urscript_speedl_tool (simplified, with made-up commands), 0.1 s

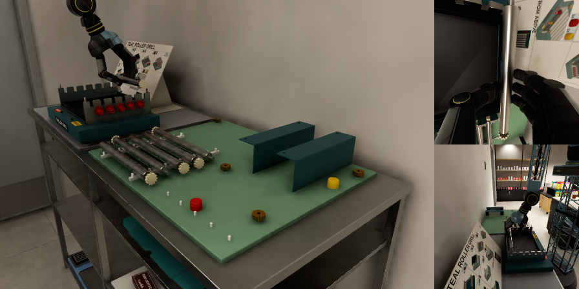R -352 209 1260, 35 91 22, 70 -41 59, 20, tips 0 -23 175, 30 20 178, 0 20 178, -30 20 178. Base. Camera 384, 0 36 93, 100 0 0

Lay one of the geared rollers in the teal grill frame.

speedl(in_tool([0.002, -0.012, 0.036, -0.04, -0.04, -0.01]), a=5)
rq_move(248)
set_thumb([0.000, 0.000, 0.000])
set_index([0.000, 0.000, 0.000])
set_middle([0.000, 0.000, 0.000])
set_ring([0.000, 0.000, 0.000])
set_base([0.000, 0.000, 0.00])
